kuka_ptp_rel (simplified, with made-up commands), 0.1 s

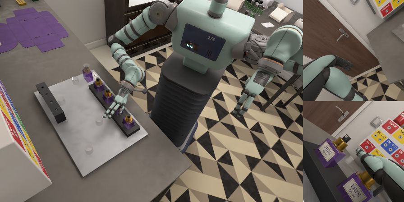R joints 23 46 -40 124 9 -77 87, 494 -186 45, 46 1 -89, 89 2 46, 25, tips 46 87 63, 22 120 81, 4 129 86. L joints 98 90 -53 131 122 -106 101, 412 229 355, 0 0 -100, -100 0 0, 81, tips 13 10 103, 18 -89 104, 3 -90 105. Torso joints 229. Base. Camera 905 119 784, -60 -22 -77, -49 86 14

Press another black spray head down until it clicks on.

R: PTP_REL {A1 0.13, A2 0.08, A3 0.42, A4 0.80, A5 0.91, A6 -0.89, A7 -0.27}
R: GRIP(25.5)
L: PTP_REL {A1 0.03, A2 0.07, A3 0.03, A4 0.05, A5 0.06, A6 0.00, A7 0.00}
